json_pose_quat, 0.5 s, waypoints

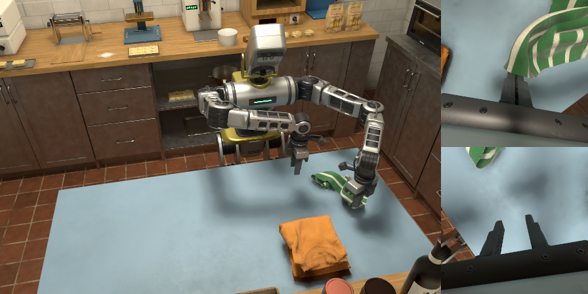R 386 61 955, 0 -1 -100, 100 -4 0, 38. L 548 251 885, 0 0 -100, -36 93 0, 2. Base. Camera 1424 -397 1932, -78 12 -62, 18 98 -2
{"right": {"position": [0.386, 0.061, 0.955], "rotation": [0.001, 0.720, 0.694, -0.004], "gripper": 0.038}, "left": {"position": [0.548, 0.251, 0.885], "rotation": [0.001, 0.185, -0.983, -0.002], "gripper": 0.002}, "base": [0.000, 0.000, 0.000]}

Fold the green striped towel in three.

{"right": {"position": [0.388, 0.130, 0.933], "rotation": [0.001, 0.705, 0.709, -0.002]}, "left": {"position": [0.546, 0.284, 0.899], "rotation": [0.001, 0.290, -0.957, -0.001], "gripper": 0.001}}
